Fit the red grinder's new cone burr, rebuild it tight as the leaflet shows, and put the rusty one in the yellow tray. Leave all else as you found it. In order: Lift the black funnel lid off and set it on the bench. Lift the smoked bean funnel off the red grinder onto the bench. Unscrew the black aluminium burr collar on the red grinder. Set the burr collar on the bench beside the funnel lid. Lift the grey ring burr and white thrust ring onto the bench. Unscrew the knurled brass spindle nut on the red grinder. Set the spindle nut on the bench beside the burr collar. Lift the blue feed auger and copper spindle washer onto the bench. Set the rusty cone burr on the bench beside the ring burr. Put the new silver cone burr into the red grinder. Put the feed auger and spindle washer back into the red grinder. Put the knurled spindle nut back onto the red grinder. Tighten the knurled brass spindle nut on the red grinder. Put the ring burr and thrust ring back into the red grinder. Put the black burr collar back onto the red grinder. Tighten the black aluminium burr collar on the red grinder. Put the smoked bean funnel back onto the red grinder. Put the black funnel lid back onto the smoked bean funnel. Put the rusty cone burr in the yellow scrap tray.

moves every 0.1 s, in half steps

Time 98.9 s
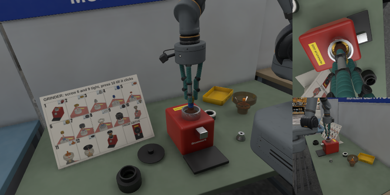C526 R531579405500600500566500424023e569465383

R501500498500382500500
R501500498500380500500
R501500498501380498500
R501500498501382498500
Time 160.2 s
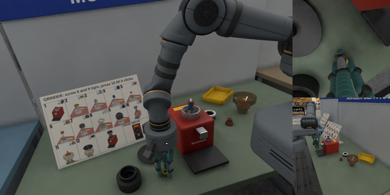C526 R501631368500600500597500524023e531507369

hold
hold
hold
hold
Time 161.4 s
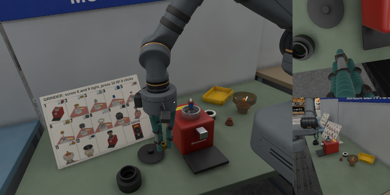C526 R501601369499600500566501575022e544485369

R516422517501384496500
R520424524501384498500
R526428532499382498500
R532434540501382496500
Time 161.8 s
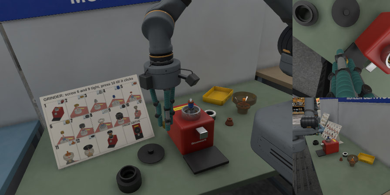C526 R506582375499600500474500597022e554475372

R539444546501384496500
R542452550501384498500
R547460555501384498500
R551468561501384498500
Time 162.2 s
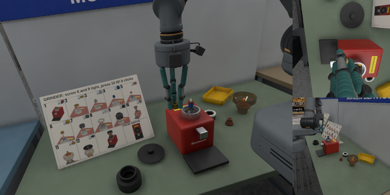C526 R514573384499600500415499552022e565468376

R553476563501382498500
R553484561501386498500
R553492561502398499500
R550502558502418499500
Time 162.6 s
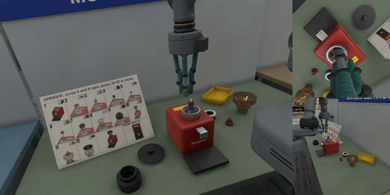C526 R526569398499600500404499471022e575466380

R536522542501452498500
R520536524e501518517
R507530510e497514510
R503514503
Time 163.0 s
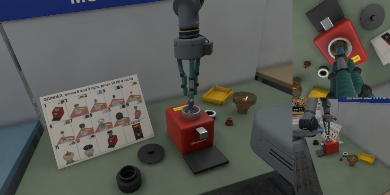C526 R531575405500600500412500452022e576469384

hold
hold
R500500500
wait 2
R500504500
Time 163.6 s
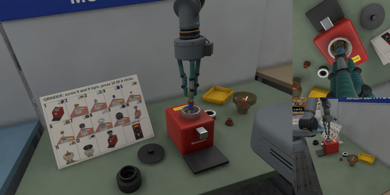C526 R531576405500600500412500452022e576469384

R500510500
R500512500
R500510500
R500510500
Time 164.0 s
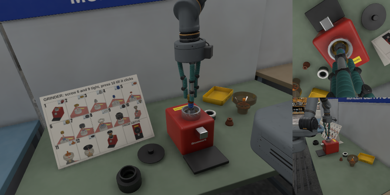C526 R531578405500600500412500452022e575469384

hold
R500502500
hold
hold
R500502500500548500500
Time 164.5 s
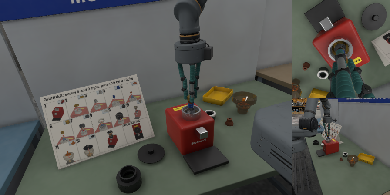C526 R531579405500600500412500452022e574470385

R500502500502596501500
R500502500502614501500
R500502500500616500500
R500502500500618500500
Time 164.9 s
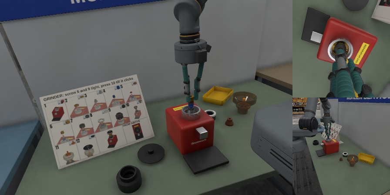C526 R531579405500600500404500529022e574469385

R500502500502614501500
R500502500502616501500
R500502500500616500500
R502502501500616500500
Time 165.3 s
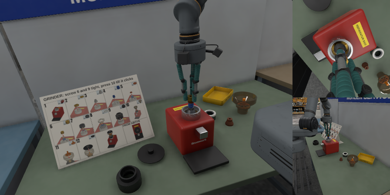C526 R531579405500600500450500587022e574469385

R502502501502616501500
R502502501500618500500
R502502501500616500500e506504500
R502502499502616501500
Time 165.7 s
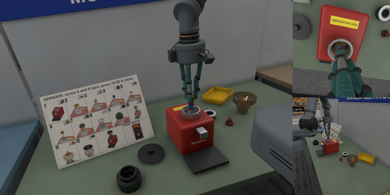C526 R531579405500600500535500594022e574469385

R502502499502616501500
R502502499500616500500
R502502499500614500500
R501502498502616501500
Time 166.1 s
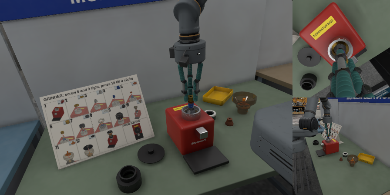C526 R531579405500600500597500524022e574470385

R501502498502616501500
R501502498500614500500
R501502498500616500500
R501502498502616501500
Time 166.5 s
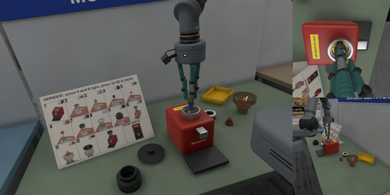C526 R531579405500600500581500441022e574469385

R501502498502618501500
R501502498502616501500
R501502498500616500500
R501502498500616500500e502504501
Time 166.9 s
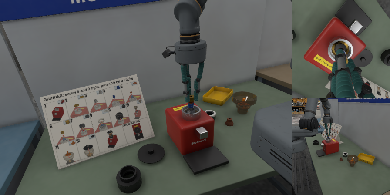C526 R531579405500600500505500400022e574469385

R501502498500608500500
R501502498500566500500
R500502500500524500500
hold
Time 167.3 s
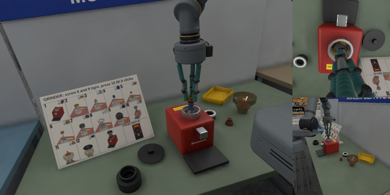C526 R531579405500600500455500411022e574469385

hold
R500502500500498500510
hold
hold
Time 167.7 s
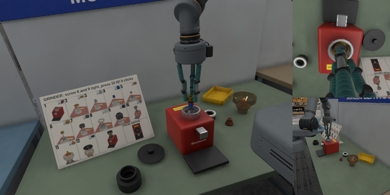C526 R531579405500600500455500411030e574469385

R498500499
R498500499500492500500
R500500500500450500500
R500500500500406500500
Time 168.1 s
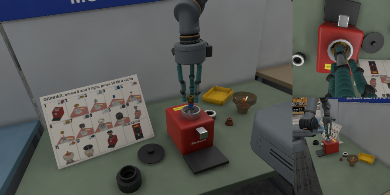C526 R531579405500600500470500405033e574469385

R500500500500386500500
R500500500500380500500
R500500500500380500500
R500500500500380500500
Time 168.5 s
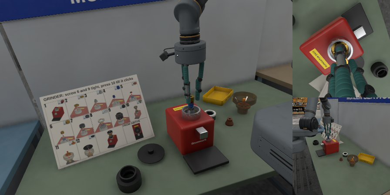C526 R531579405500600500554500416033e574469385

R500500500500380500500
R500500500500382500500
R500500500500380500500
R500500500501382498500
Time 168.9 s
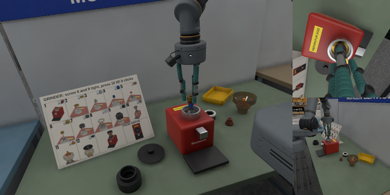C526 R531579405499600500600501490033e574469384

R500500500499382498500
R500500500498382499500
R500500500500382500500
R502500501500382500500
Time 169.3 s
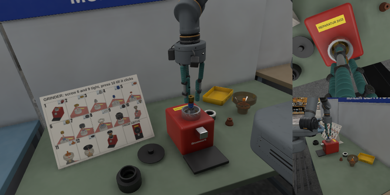C526 R531579405500600500570500572033e574469384

R500500500501382498500
R500500500501380498500e502508501
R500500500498382499500
R502500501498382499500
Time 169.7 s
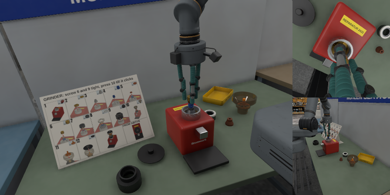C526 R531579405500600500499500600033e574470385

R500500500500380500500
R498502499500382500500
R500500500501380498500
R500500500501390498482
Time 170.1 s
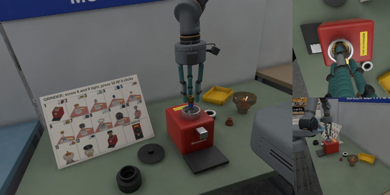C526 R531579405500600500415500552033e574470385

R500500500500432500500
R500500500500476500500
hold
hold
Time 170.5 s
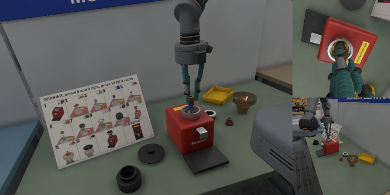C526 R531579405500600500403500523023e574470385

hold
hold
hold
R500500500500508500500
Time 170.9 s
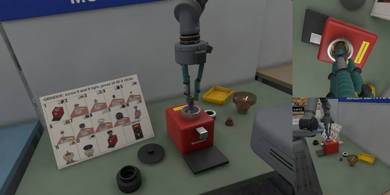C526 R531579405500600500403500524023e574470385

R500500500500550500500
R500500500500596500500
R500500500500614500500
R500500500500618500500
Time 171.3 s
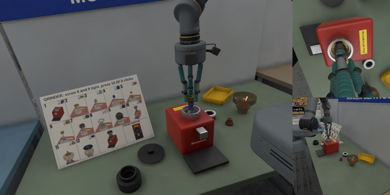C526 R531579405500600500432500574023e574469385

R500500500500618500500
R500500500502618501500
R500500500502618501500e507504498
R500500500500620500500
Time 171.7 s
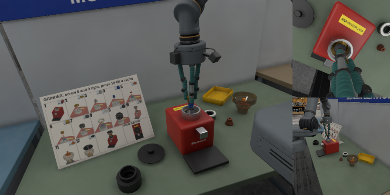C526 R531579405500600500504500600023e574470385

R500500500501620502500
R500500500502620501500
R500500500500620500500
R502500501500618500500
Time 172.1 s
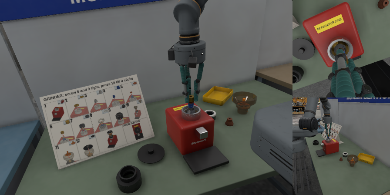C526 R531579405500600500587500549023e574470385

R502500501502618501500
R502500501502618501500
R502500501500618500500
R502500499502620501500
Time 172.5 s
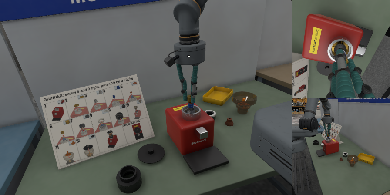C526 R531579405500600499593500463023e574470385

R502500499502620501500
R502500499500618500500
R502500499500618500500
R501500498500618500500
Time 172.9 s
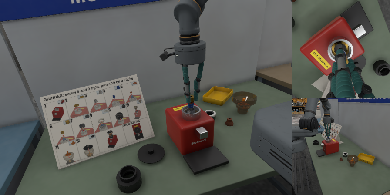C526 R531579405500600500529500404022e574469385

R501500498500618500500
R501500498500612500500e504504499
R501500498500570500500
R501500498500526500500
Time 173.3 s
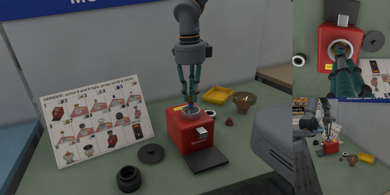C526 R531580405500600500457500410022e574470385

hold
hold
R501500498500498500510
R501500498500498500509
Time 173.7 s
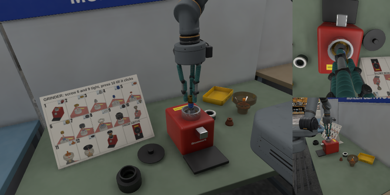C526 R531580405500600500455500411023e574470385

hold
hold
R500500500500492500500
R500500500500450500500
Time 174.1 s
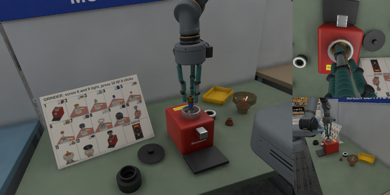C526 R531580405500600500457500410032e574470385

R500500500500406500500
R499500502500386500500
R499500502500382500500
R500500500500380500500
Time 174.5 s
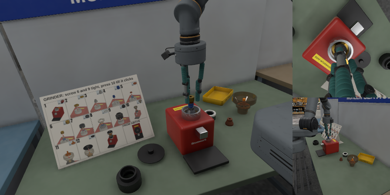C526 R531580405500600500523500403032e574470385

R500498500500382500500
R500498500500382500500
R500500500500380500500
R500502500501380498500
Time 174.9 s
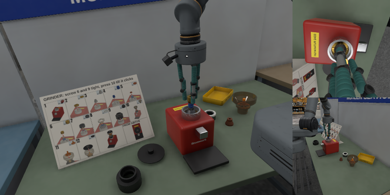C526 R531579405500600500595501469032e574469384

R500500500499382498500
R500500500498382499500
R500500500500382500500
R500500500500380500500
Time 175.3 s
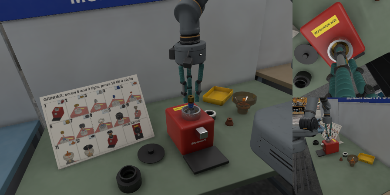C526 R531579405500600500584500554032e574469384

R499500498498382499500
R500500500499382498500
R500500500501382498500
R500500500500380500500
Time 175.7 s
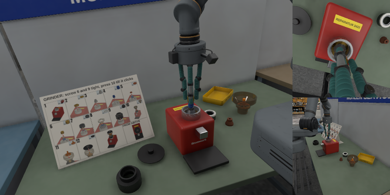C526 R531579405500600500511500599032e573469385

R500500500500380500500
R502500501500382500500
R500500500501382498500
R500500500501382498500
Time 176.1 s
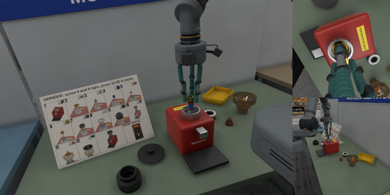C526 R531579405500600500429500570032e574469384

R500500500498390499483
R500500500498430499500
R499500502500476500500
hold
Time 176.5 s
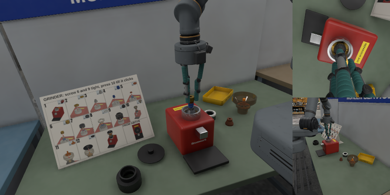C526 R531579405500600500403500523024e574469385

hold
hold
hold
hold
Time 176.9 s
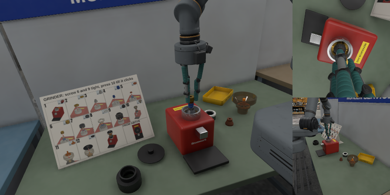C526 R531579405500600500403500524023e574469385

R501500498500508500500
R501500498500550500500e506506500
R501500498500594500500
R501500498500614500500
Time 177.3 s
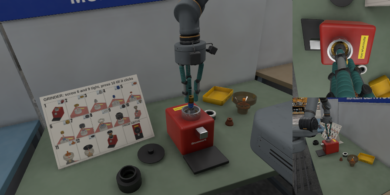C526 R531579405500600500418500557023e574470385

R501500498500618500500
R501500498500620500500
R501500498500618500500
R501500498500618500500
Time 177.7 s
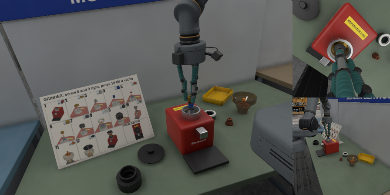C526 R531579405500600500493500600023e574470385

R501500498502618501500
R501500498502620501500
R501500498500620500500
R500500500499620502500
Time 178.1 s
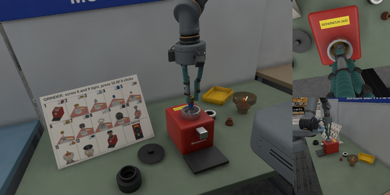C526 R531580405500600500566500575023e574470385

R500500500502618501500
R500500500502618501500
R500500500502620501500
R500500500502620501500e504504499
